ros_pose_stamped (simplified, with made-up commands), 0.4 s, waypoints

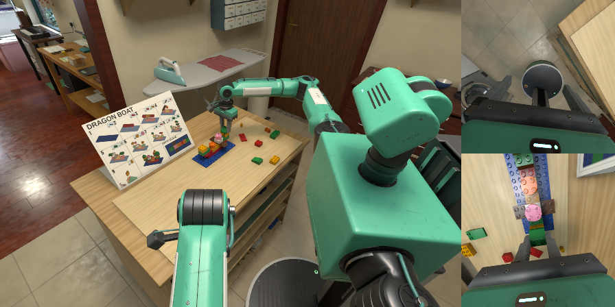R 459 -575 111, 0 0 -100, 84 -55 0, 31. L 412 176 253, 0 0 -100, 10 -99 0, 110. Base. Camera 354 414 792, 6 -76 -65, -99 -10 3
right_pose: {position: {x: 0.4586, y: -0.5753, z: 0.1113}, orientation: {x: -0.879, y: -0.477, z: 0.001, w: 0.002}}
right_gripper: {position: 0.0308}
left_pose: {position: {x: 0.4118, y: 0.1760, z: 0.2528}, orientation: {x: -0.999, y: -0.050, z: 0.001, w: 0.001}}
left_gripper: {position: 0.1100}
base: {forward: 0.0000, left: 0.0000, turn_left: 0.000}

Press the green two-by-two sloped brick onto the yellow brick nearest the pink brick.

right_pose: {position: {x: 0.4595, y: -0.5718, z: 0.0984}, orientation: {x: -0.879, y: -0.477, z: 0.001, w: 0.003}}
right_gripper: {position: 0.0212}
left_pose: {position: {x: 0.4117, y: 0.1765, z: 0.2527}, orientation: {x: -0.999, y: -0.047, z: 0.003, w: -0.001}}
base: {forward: 0.0000, left: 0.0002, turn_left: 0.001}
